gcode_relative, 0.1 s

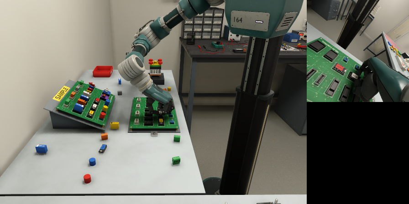R 346 -144 24, -1 1 -100, -75 66 1, 5, tips 17 32 107, 18 59 109, 6 45 63, -10 43 56, -22 42 50. Base. Camera 876 420 456, -59 -68 -44, -76 65 1

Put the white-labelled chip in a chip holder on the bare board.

G91 G1 X-0.5 Y0.0 Z-1.4 A0.0 B0.0 C0.0 S0.0
